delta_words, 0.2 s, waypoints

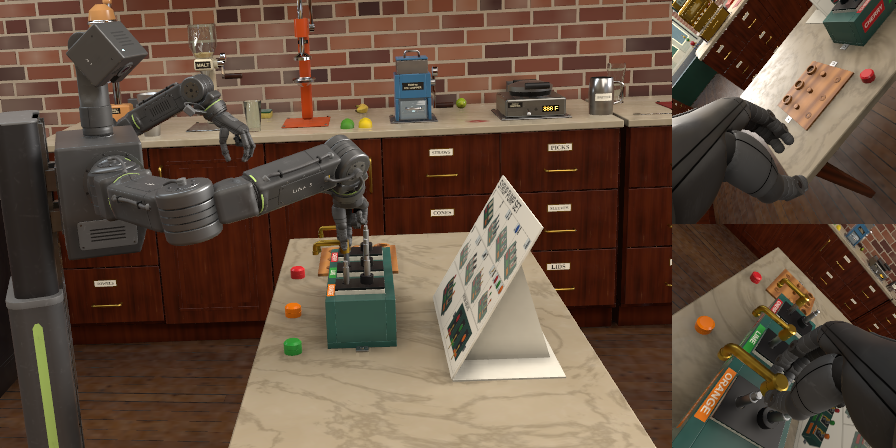R -6 460 1642, 0 100 0, 6 0 100, 11, tips 13 26 104, 20 50 106, 5 49 105, -8 35 47, -18 35 43. L -274 397 2265, 0 100 0, -96 0 26, 33, tips 12 -17 105, 20 -62 105, 5 -62 105, -8 -34 55, -18 -33 50. Base. Camera 1448, -1 25 97, 100 5 0

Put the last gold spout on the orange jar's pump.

R down 11 near 2 tipaway 1 ccw 3 tipright 1 close 11t501511497i499494498m499494497r500499501l500500500 L right 0 tipaway 0 close 1t500500500i501500500r500500499l501500499 B500501500
